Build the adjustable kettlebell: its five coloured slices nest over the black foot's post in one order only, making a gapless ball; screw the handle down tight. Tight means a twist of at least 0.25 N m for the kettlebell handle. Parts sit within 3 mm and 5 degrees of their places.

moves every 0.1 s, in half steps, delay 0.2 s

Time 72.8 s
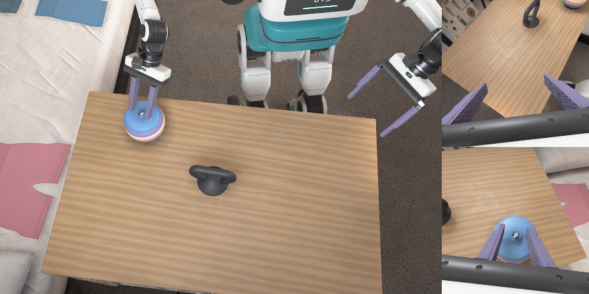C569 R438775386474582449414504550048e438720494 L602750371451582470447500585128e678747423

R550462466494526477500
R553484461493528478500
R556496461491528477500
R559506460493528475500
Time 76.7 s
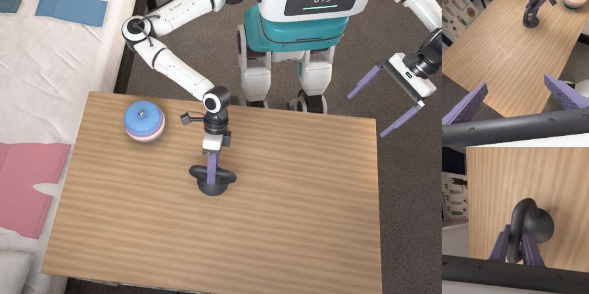C569 R494790337493582443515557581024e443732427 L602750371451582470447500585128e678747423

hold
R502492501
R501482503
R495464507
R488444511
R472422520496496499500
R454412539497496501500
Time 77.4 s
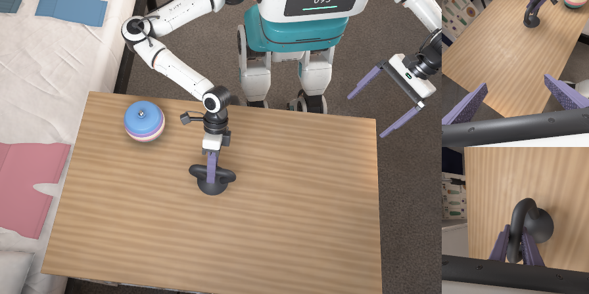C569 R493789338493583445515555582024e443732427 L602750370451582470447500585128e678747423

R440414551497496501500
R437422556498494499500
R433434558500494500500
R430438559499494502500
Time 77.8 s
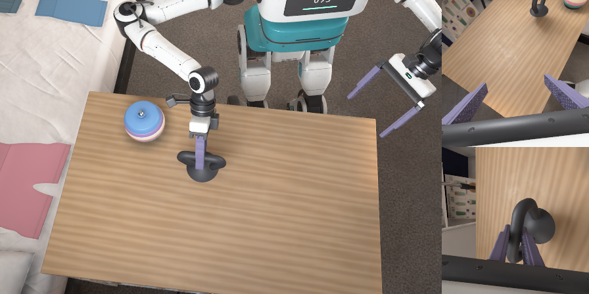C569 R484774345495582444512557582024e437727439 L601750371451582470447500585128e678747423

R429440561499496502500
R428440562497496501500
R428444562497494501500
R425450563499494502500e501504586
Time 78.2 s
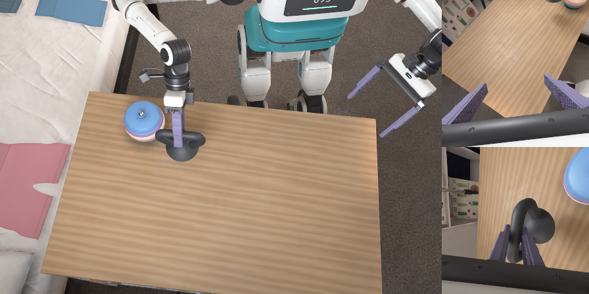C569 R469763358497583444509556582024e433723459 L601750371451582470447500585128e678747423

R425456563500494500500e507510578
R428466562498496499500e511512576
R434486557497496501500
R445506547499496502500
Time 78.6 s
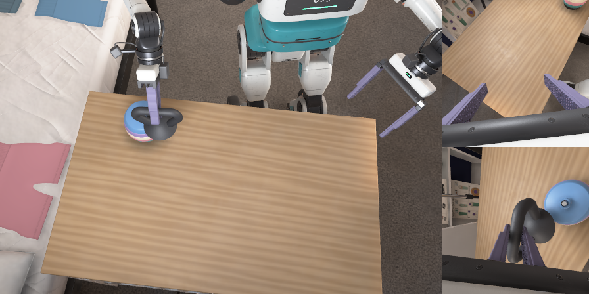C569 R453754372501583444504556583024e433723478 L601750371451582470447500585128e678747423

R458518537
R468522529500498500500
R482518519
R495512511
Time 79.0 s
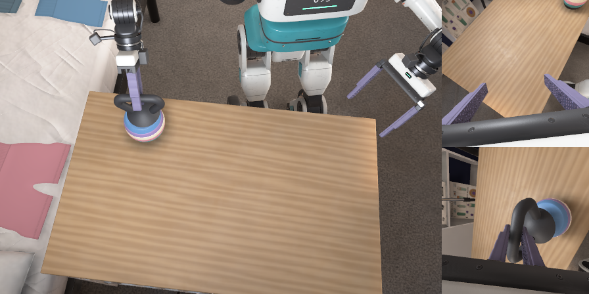C569 R441756382502582443502557582024e436725491 L601750371451582470447500585128e678747423

R502502504
hold
hold
R502490504
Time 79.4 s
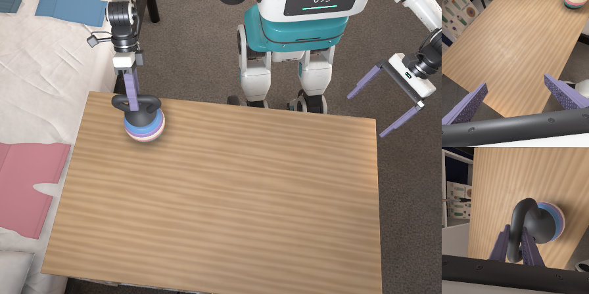C569 R438761384503582443501557582024e438725495 L601750371451582470447500585128e678747423

hold
hold
R502488504
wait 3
R504488501
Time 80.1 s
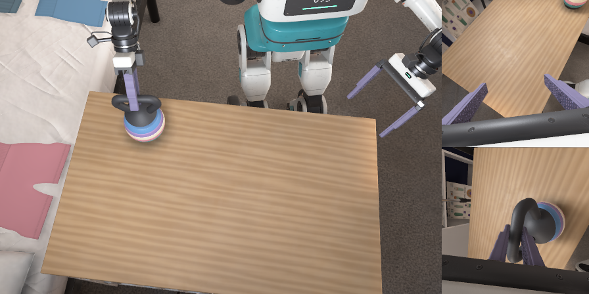C569 R438761384503582443501557582024e438725495 L601750371451582470447500585128e678747423

R504490498
hold
R502494501
R502494504
R501492506
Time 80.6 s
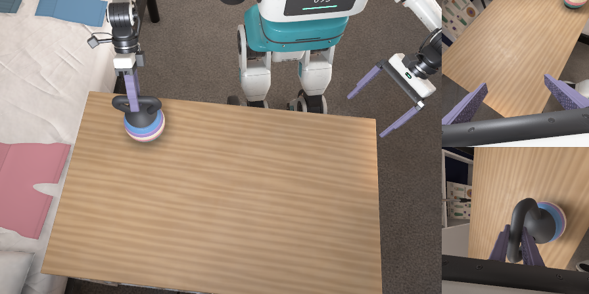C569 R439761383503582443501557582024e438725494 L601750371451582470447500585128e678747423

R501490506
R504490505
R505490503
R504492501
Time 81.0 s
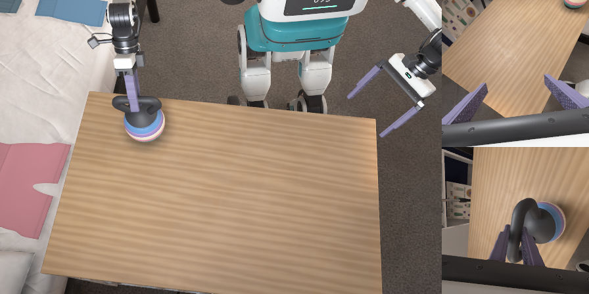C569 R439762384503582443501557582024e438725495 L601750371451582470447500585128e678747423

R503492499
R500492500
R499492502
R498492503
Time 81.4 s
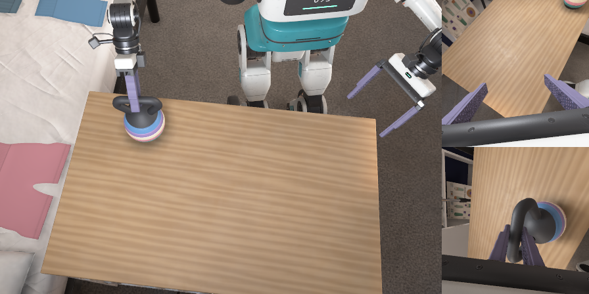C569 R439762383502582443501557582024e438725495 L601750371451582470447500585128e678747423

R498494506
R500494507497500501500
R502494508494500501500
R503494507493500500500
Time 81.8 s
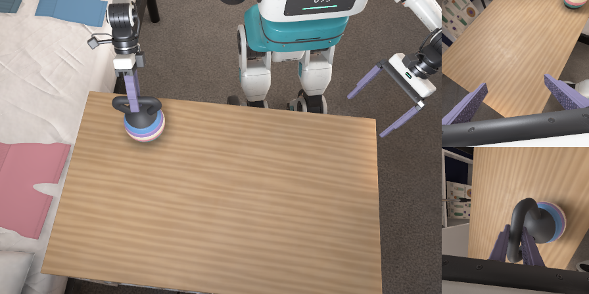C569 R438762384503582443501557582024e438725495 L601750371451582470447500585128e678747423

R504494505
R503502499496500499516
R503502499497500501500
hold
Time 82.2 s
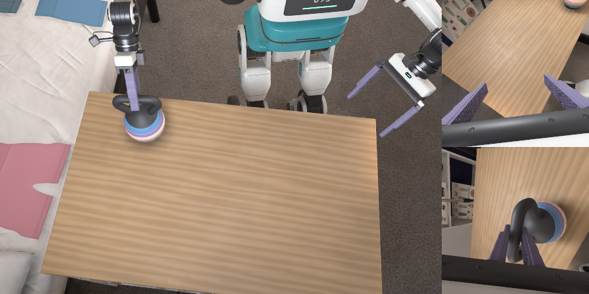C569 R438763384503580440501560580024e439726498 L601750371451582470447500585128e678747423

hold
hold
hold
R501502503
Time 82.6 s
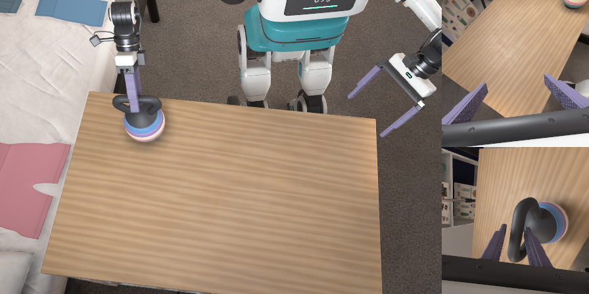C569 R439762384502579438501562579040e439726499 L602750371451582470447500585128e678747423

R500492510e502508504
R499480516
R499468523
R500462529
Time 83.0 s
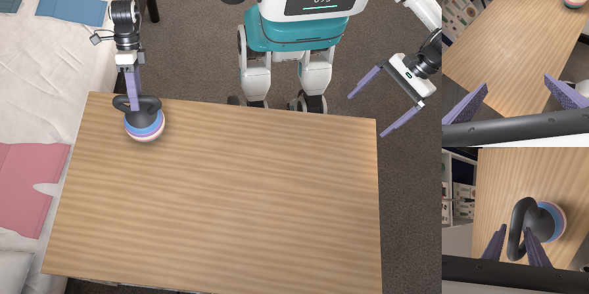C569 R439762386503579439501561579040e440727499 L602750371451582470447500585128e678747423

R501466527
R498474520
R499486512
hold
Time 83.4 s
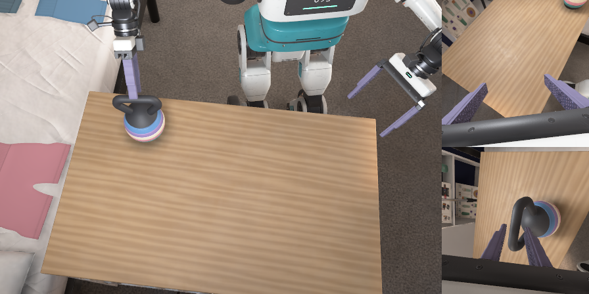C569 R439754391502579439501561579040e441727502 L602750371451582470447500585128e678747423

hold
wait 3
R497500498
hold
hold
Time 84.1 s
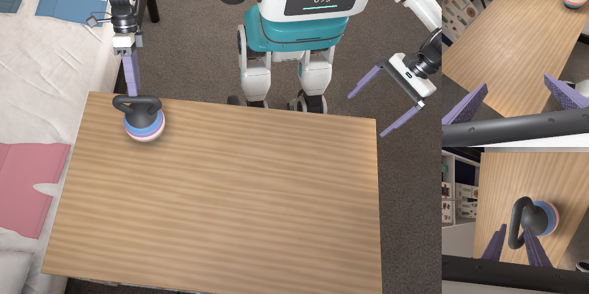C569 R439753392502579439501561579040e442727503 L602750371451582470447500585128e678747423

hold
R485500514500500500460
R474502531
R482502536e517518529
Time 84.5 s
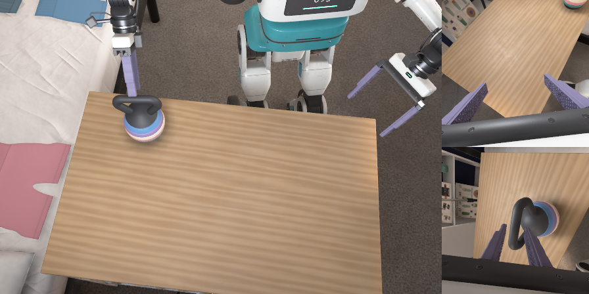C569 R438753392503579439501561579040e442727503 L602750371451582470447500585128e678747423

R506506531
R533526515
R550542501
R557534484
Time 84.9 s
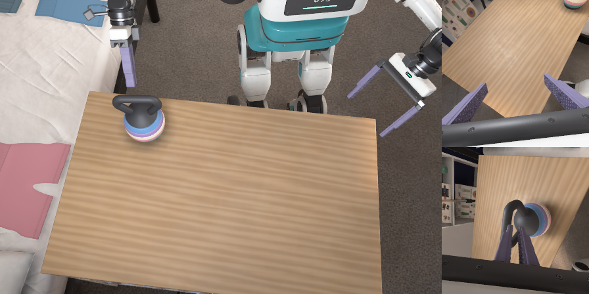C569 R436755399502579439501561579002e445730508 L602750371451582470447500585128e678747423

R558520469
R548508451e470492455
R531502434
R506500417
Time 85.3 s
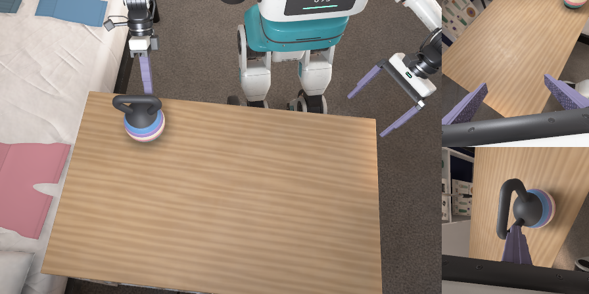C569 R449761394502579439501561579000e445729509 L602750371451582470447500585128e678747423

R476498411
R445498425
R417500455
R403500496e500508500 Le499500502
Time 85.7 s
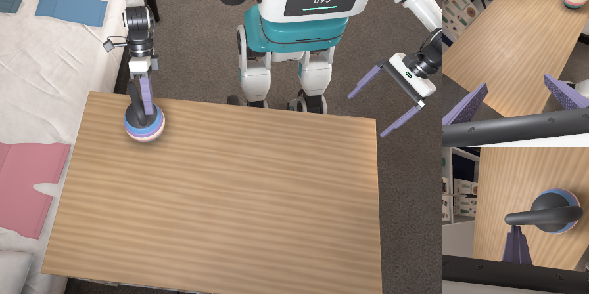C569 R447761377503579439501561579000e437726492 L602750371451582470447500585128e678747422

R399504535e510516531
R426506568
R464506592
R505506598
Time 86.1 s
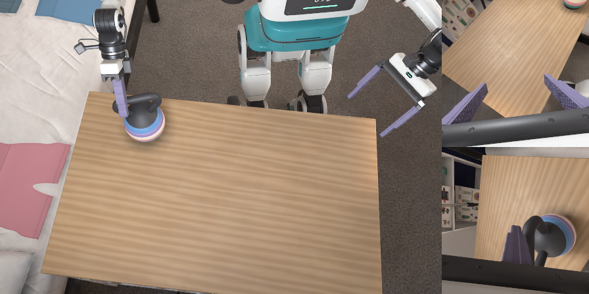C569 R429760378503579439501561579000e436727490 L602750371451582470447500585128e678747423

R544504588e545518582
R576500555e537514559
R594500519e518504527
R595500475
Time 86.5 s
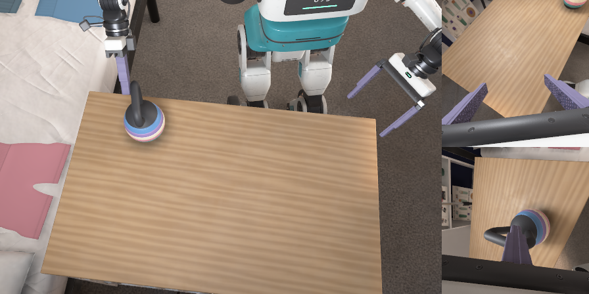C569 R432761397502579439501561579000e444729507 L602750371451582470447500585128e678747423

R577500441
R540500414
R503502405
R462498411e465494417
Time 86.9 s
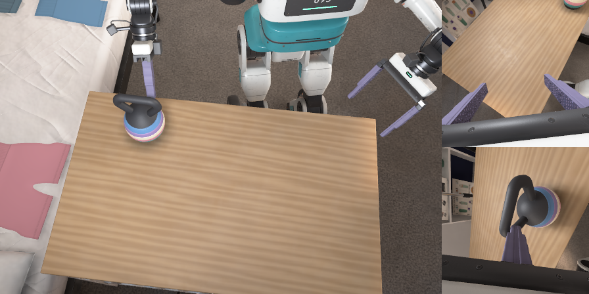C569 R450762390502579439501561579000e443727506 L602749371451582469447500585128e678747422

R429500434e479502442
R408500475e494504481
R399500513e504506515
R412506554e516508547
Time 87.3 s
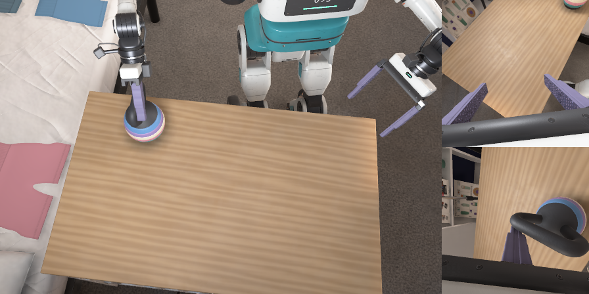C569 R441761373503579439501561579000e435725488 L602750371451582470447500585128e678747422

R440506580e526514569
R481506594e538516587
R521504597e545516587
R561502574e544512577
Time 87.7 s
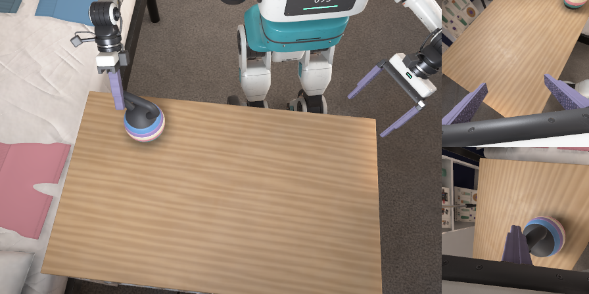C569 R426761386503579439501561579000e438727496 L602750371451582470447500585128e678747423

R588500541e533506552
R598502499e506492509
R589500462e478484468
R558500426e456480431
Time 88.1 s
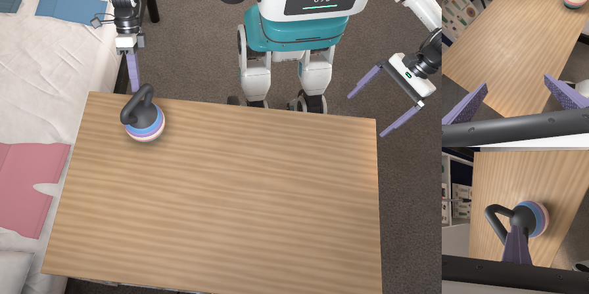C569 R440762398502579439501561579000e447729511 L602750371451582470447500585128e678747423

R525502408e450482407
R483500405e459488408
R446500419e473494426
R417500455e487500462
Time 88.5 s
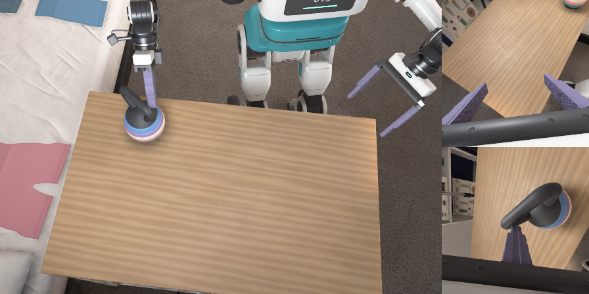C569 R450762382503579439501561579000e439725498 L602750371451582470447500585128e678747423

R404500492e498506496
R401502534
R425506567
R460506589
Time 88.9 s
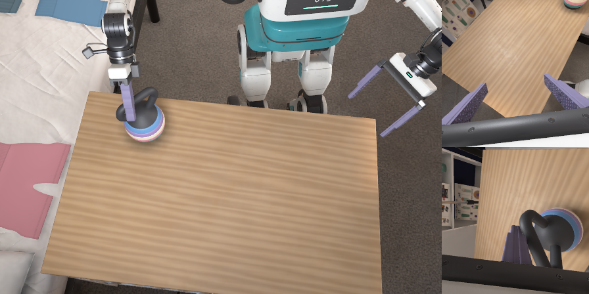C569 R433761375503579439501561579000e435725488 L602750371451582469447500585128e678747423

R497506600e542516587
R541504589e545518579
R577500561e541512564
R594500519e520498531
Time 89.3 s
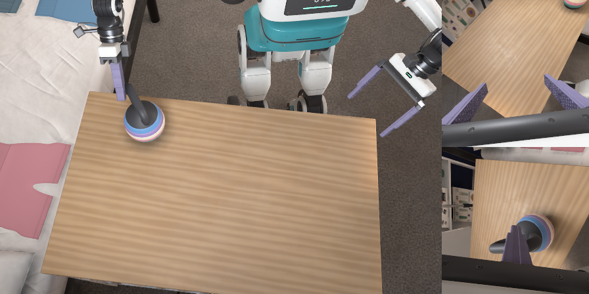C569 R428762393502579439501561579000e442727503 L602750371451582470447500585128e678747423

R597500482e494486491
R576500443e466480447
R546502415e451478415
R504502406e453488407
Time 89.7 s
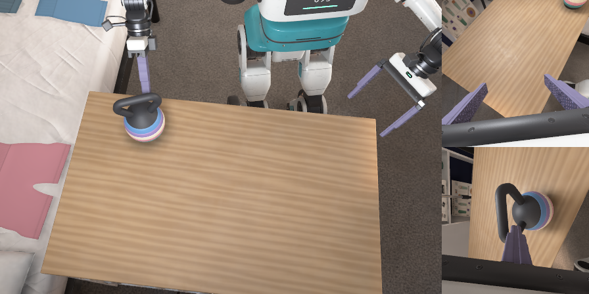C569 R447762395502579439501561579000e446727510 L602749371451582470447500585128e678747423

R465500410
R429498437
R408500471
R402498512
